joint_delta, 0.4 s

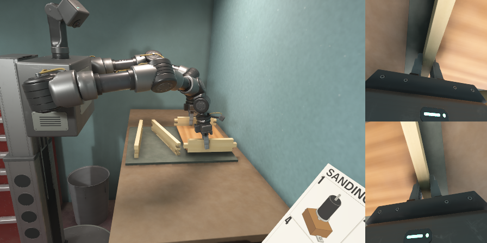R joints 101 -8 -128 54 -59 23 -23, 671 -41 64, 17 -1 -99, 1 -100 1, 18. L joints 101 19 -125 58 -68 24 -48, 661 297 64, 1 2 -100, 1 -100 -2, 18. Torso joints 719. Base. Camera 369 -1061 538, 17 93 -32, 99 -16 5

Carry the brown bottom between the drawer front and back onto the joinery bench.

R567539538566469513506482 L564500515541460528519482 B500500500
